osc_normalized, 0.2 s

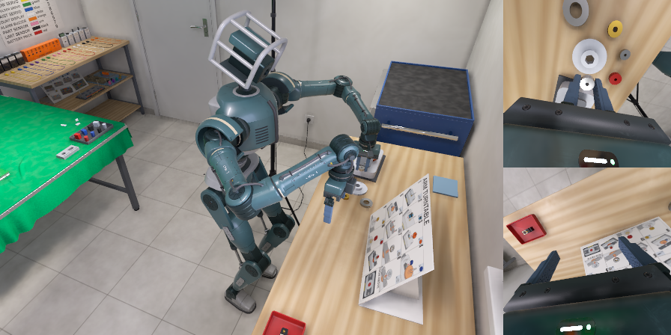R 487 -252 316, 0 0 -100, 0 100 0, 110. L 454 246 108, 0 0 -100, -98 -17 0, 25. Base. Camera 669 -992 1037, -42 67 -61, 86 51 -3

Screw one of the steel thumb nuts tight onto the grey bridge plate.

[0.000, 0.000, 0.000, 0.000, 0.000, 0.000, -1.00, -0.014, 0.287, 0.077, -0.002, -0.001, 0.259, 0.74, 0.000, 0.000, 0.000]
